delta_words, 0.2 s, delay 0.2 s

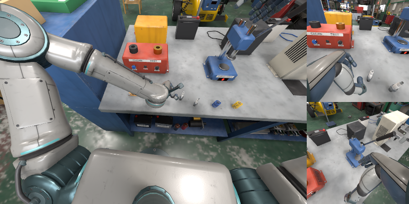R 303 133 428, -46 87 20, 84 35 41, 93, tips 15 -10 122, 21 103 119, 4 105 123, -13 105 119, -28 101 98. L 122 463 332, 63 77 7, 21 -9 -97, 16, tips 17 -23 105, 17 -72 105, 6 -36 86, -9 -31 78, -18 -32 70. Camera 1429, 0 86 51, 100 0 0

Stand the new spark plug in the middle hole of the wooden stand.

R right 0 L down 4 tipaway 0 close 2t500499499i500501500m500500501r500500500l500500501
